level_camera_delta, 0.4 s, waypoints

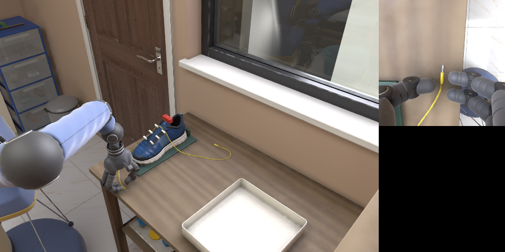R -280 947 905, 0 100 0, -75 1 -66, 18, tips 0 -21 159, 15 19 160, -15 19 160. Base. Camera 961, -1 59 81, 100 2 0

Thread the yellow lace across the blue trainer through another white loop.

R470485535499500501501t500500500i500500500m500500500 B500500500
